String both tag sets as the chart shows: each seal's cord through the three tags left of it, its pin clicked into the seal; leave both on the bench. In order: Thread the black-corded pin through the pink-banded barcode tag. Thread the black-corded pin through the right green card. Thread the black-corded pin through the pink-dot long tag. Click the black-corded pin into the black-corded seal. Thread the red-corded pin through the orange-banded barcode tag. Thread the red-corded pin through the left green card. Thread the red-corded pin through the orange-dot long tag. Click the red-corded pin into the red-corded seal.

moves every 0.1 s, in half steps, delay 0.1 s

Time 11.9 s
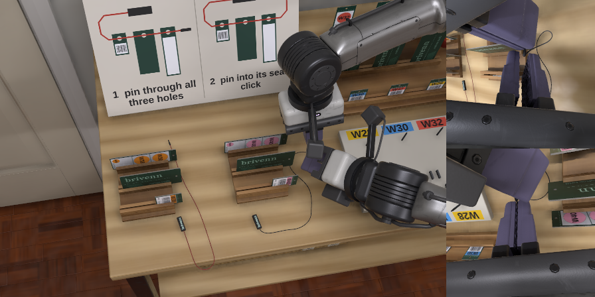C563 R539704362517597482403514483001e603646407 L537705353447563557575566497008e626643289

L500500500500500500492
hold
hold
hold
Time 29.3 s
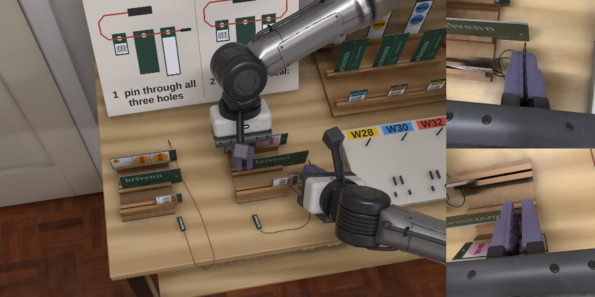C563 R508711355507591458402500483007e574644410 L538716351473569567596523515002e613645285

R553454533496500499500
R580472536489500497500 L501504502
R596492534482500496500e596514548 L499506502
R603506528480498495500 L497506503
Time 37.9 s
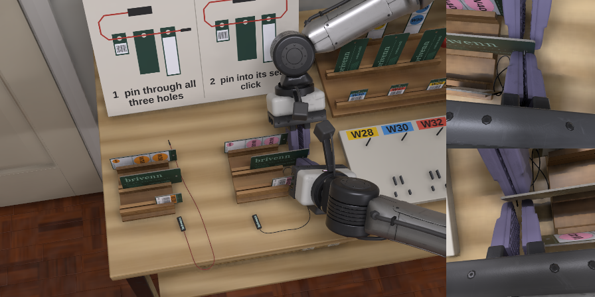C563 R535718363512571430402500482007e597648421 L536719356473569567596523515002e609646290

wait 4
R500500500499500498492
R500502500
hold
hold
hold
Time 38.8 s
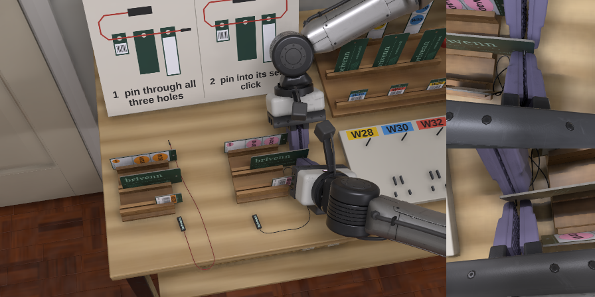C563 R535718363513570430402501482002e597648421 L536719356473569567596523515002e610646290

hold
hold
hold
hold
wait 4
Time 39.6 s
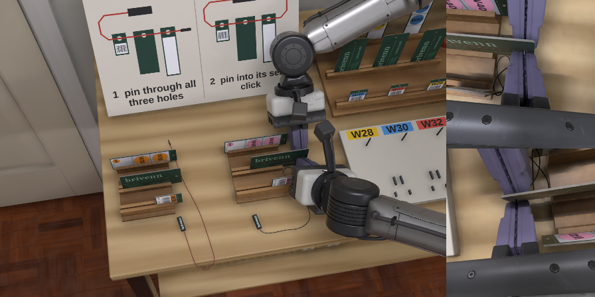C563 R535718363513570430402500482000e597648421 L536719356473569567596523515002e610646290

hold
hold
L500500500500500500514
L500500500500500500508
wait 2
R501500502
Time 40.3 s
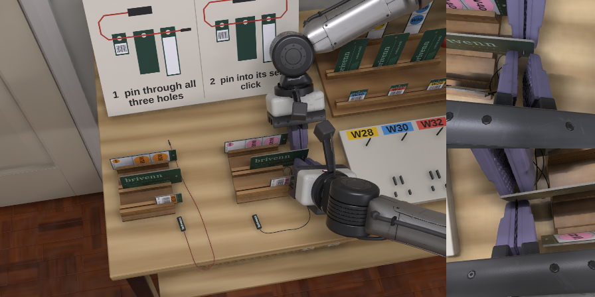C563 R535718363513570430402500482001e597648421 L536719356473569567596522515015e610646290

R499500504 L499498498
R498502509 L501498496
R499502511 L502498493
R499502513 L502496493
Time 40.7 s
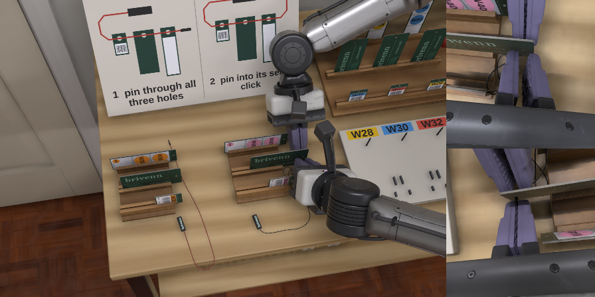C563 R535718364513570430402501482001e597648422 L536718355473569567596523515009e610646289

R497502513 L500494494
R498498517 L505488495492498500500
R500490523502500501500 L512476492480496503500
R502484529 L521462494472492505500e557496511
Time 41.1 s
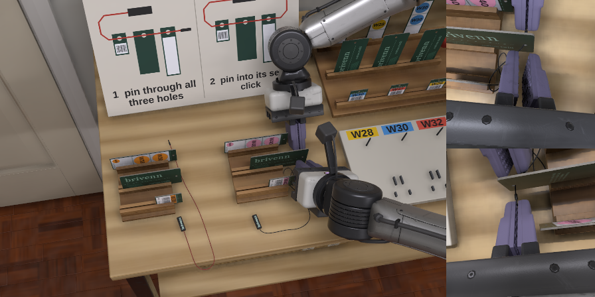C563 R534719367513570430402501482001e597648423 L536717354473570566596523515009e611645288

R502478529 L524450496469490506500
R499474525502500499500 L518446504467490507500
R502472524 L511452518466490505500
R503476518 L501468533466490505500
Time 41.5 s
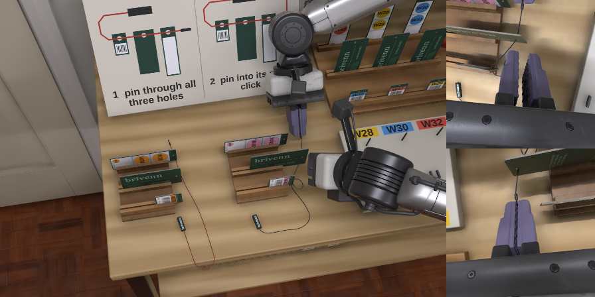C563 R535714372513572431402500482001e600648428 L540708353467581548594530515009e624645294

R501484512502500501500 L490484546467490507500
R500492506 L483500550472492505500
R501496502 L480514549e480504564
L483518536e476504534
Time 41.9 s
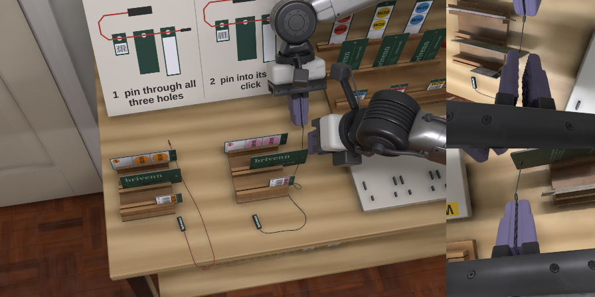C563 R535711375512573433402500482001e602648430 L539704361461588527592537514009e628645312

Le487502512
hold
hold
L500500500
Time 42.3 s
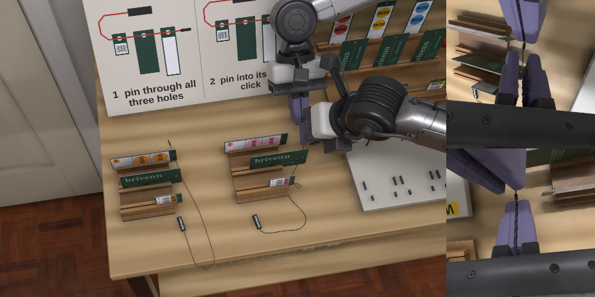C563 R535710375512573433402500482001e602648430 L537706366461588525592537513009e625645316

hold
hold
hold
hold
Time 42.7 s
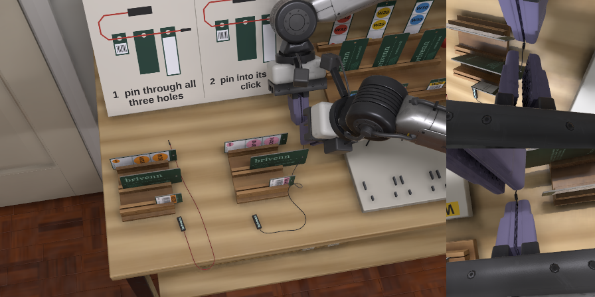C563 R535710375512573432402500482001e602648430 L537706366461588525592537513009e625645316

hold
hold
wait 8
L497508503506500500500
L493516504511500503500
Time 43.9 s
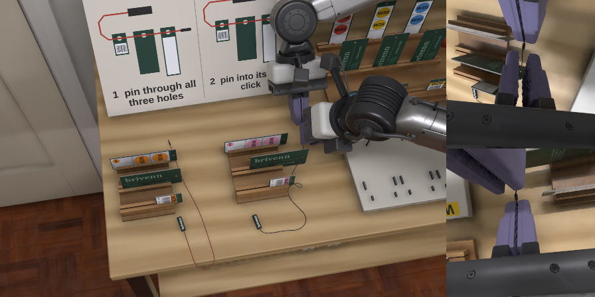C563 R535710375512573432402500482001e602648430 L537706366461588525592537513009e625645316

L492518502513502503500
L494514502511502501500
hold
L498502501502500501500
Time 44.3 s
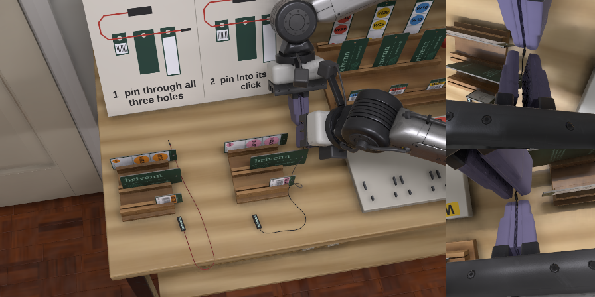C563 R535710375512573432402500482001e602648430 L536709366460585533591537516009e623646314

hold
hold
L501500502500500500491
hold
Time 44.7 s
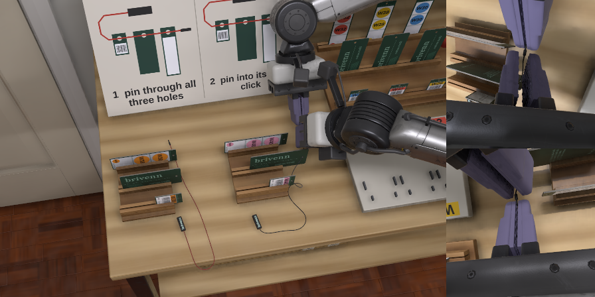C563 R535710375512573432402500482001e602648430 L536709366459585533591538516009e623646313

L502500501
hold
hold
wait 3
R498500501502500499514
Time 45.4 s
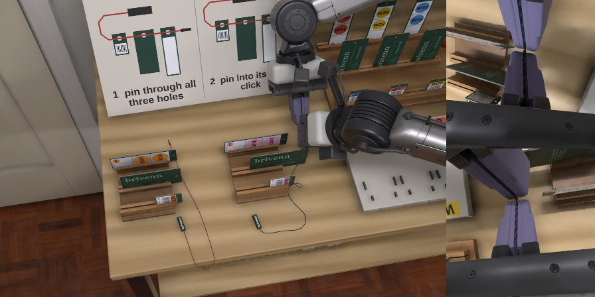C563 R535710375512573432402500482001e602648430 L536709367459585533591538516002e623646314

R499500502502500499508
R498500507502502501500 L504496499
R497500513 L511492495498502499500
R495500514502500499500 L523492485496502499500
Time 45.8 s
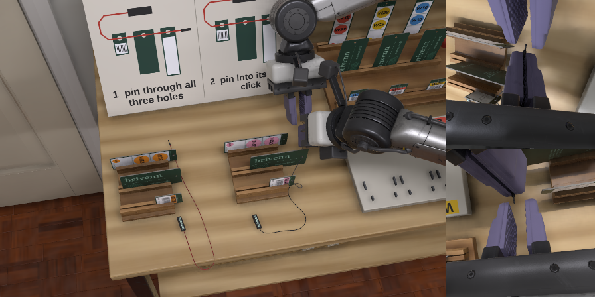C563 R535710376512574433401500483015e602648430 L536709367459585533591538516002e623646313

R491500511502500499500 L533496476494502500500
R486502504 L533516470
R485504498502500499500 L525532470496500499500e511498478
R478502496 L509538479
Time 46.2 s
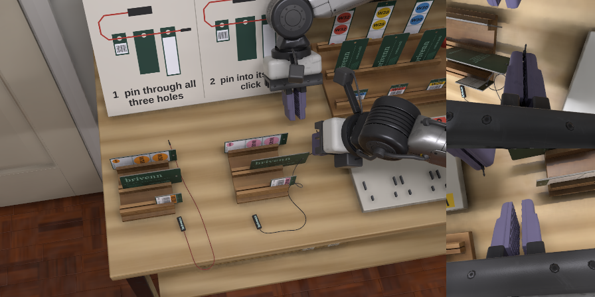C563 R533711378512574434401500483007e601648431 L543710362460587531592537513002e629645311

R474502495502500501500 L491530488
R476506494502500501500 L469518494
R478508494 L454508492
R478510494502500499500 L441502489
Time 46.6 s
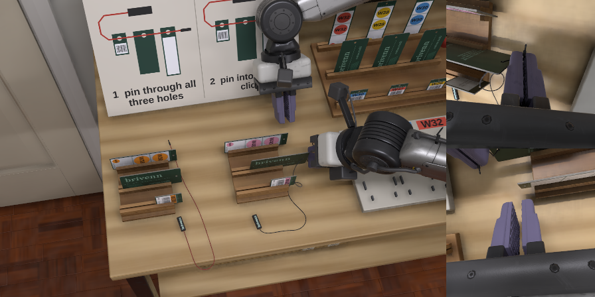C563 R527712376512575435402500483007e595648429 L538716359460587530592537513002e623646309

R480510495 L441500489
R484510494502500501500 L450500491e452508492
R491510496 L461500492
R497512497502500501500 L478500494
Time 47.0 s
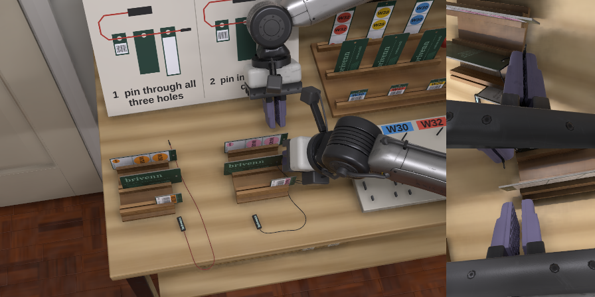C563 R524714375511576436402500483007e591648427 L527716357460587529592537513002e614648308

R501512498 L490498501
R508512498502500499500 L505502509
R514512496502500499500 L512502513
R515510496 L514504519
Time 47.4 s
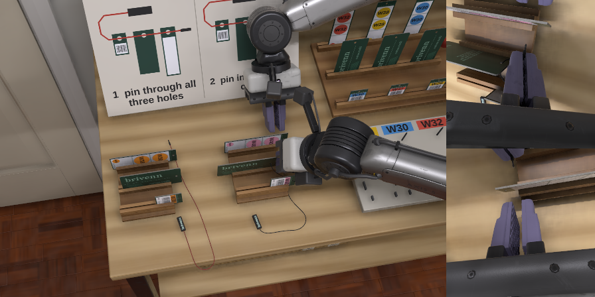C563 R525716375511577437402500483007e591648427 L527716357460587530592537513002e613648308

R515508494502500499500 L511504518
R507504496 L505502511
L501500504
hold
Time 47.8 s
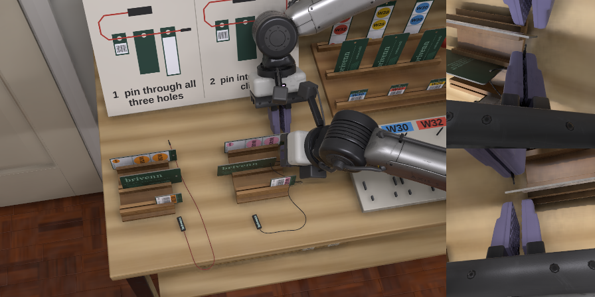C563 R527718374511578438402501483007e592648426 L528716360460587530592537513002e614648311

hold
hold
hold
hold
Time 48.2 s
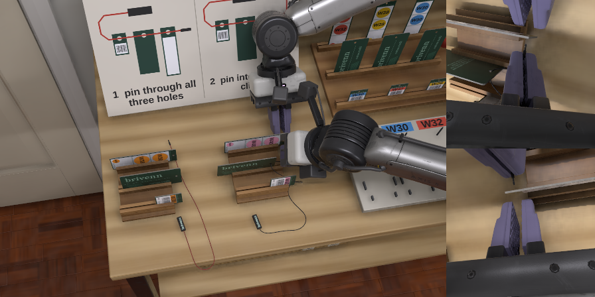C563 R527718374511578438402501483007e592648426 L528716360460587530592537513002e614648311

hold
hold
hold
hold
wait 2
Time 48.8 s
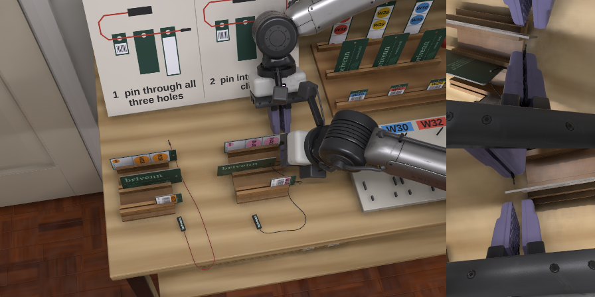C563 R527718374511578438402501483007e592648426 L528716360460587530592537513002e614648311

hold
hold
hold
hold
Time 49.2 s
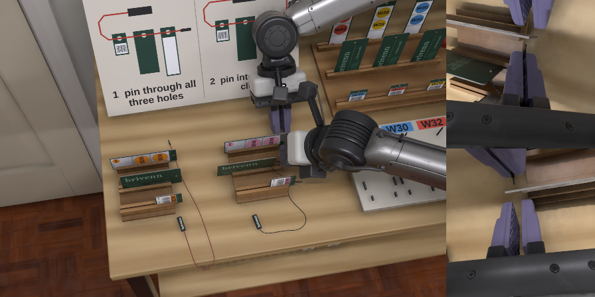C563 R527718374511578438402501483007e592648426 L528716360460587530592537513002e614648311

hold
hold
hold
hold
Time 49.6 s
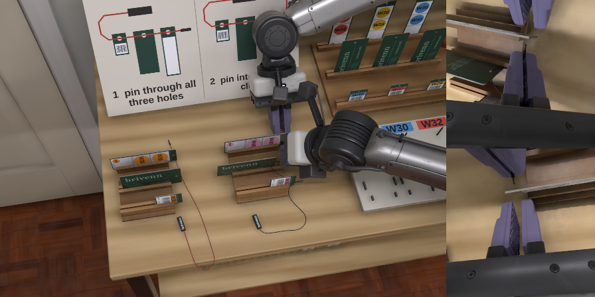C563 R527718374511578438402501483007e592648426 L528716360460587530592537513002e614648311

hold
hold
hold
hold
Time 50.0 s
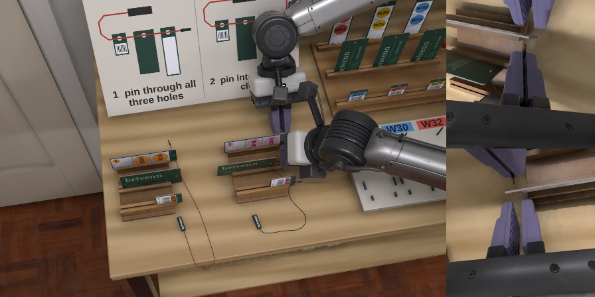C563 R527718374511578438402501483007e592648426 L528716360460587530592537513002e614648311

hold
hold
hold
hold
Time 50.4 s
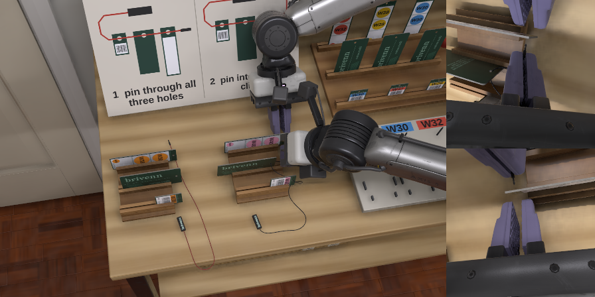C563 R527718374511578438402501483007e592648426 L528716360460587530592537513002e614648311

hold
hold
hold
L501500502
